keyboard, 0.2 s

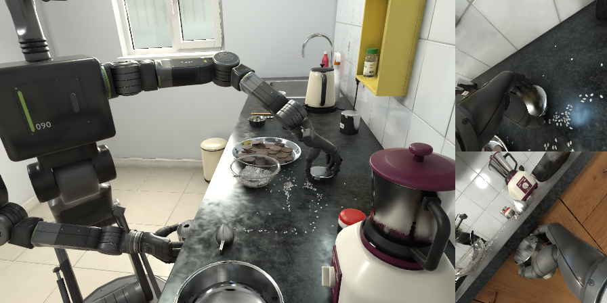R -138 556 655, 84 9 54, 54 0 -84, 68, tips 15 6 124, 21 88 125, 4 89 125, -12 89 121, -28 89 109. L 275 477 824, -1 100 -1, -100 -1 -9, 72, tips 14 -2 124, 22 -89 125, 4 -89 125, -13 -82 121, -28 -84 109. Camera 1410, -3 42 91, 100 6 0

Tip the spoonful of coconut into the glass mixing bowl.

R> x15 L> d2 w1 x15
